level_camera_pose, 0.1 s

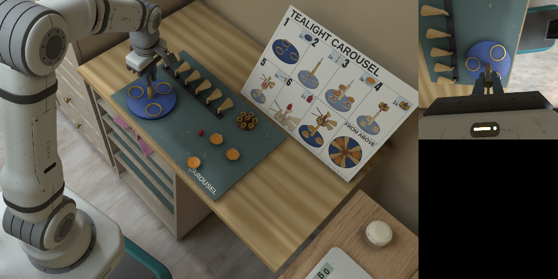R -115 827 698, 0 100 0, -59 0 -81, 15. Camera 938, 6 85 52, 100 -7 0
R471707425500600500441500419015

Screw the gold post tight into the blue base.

R471707425500600500408500461000
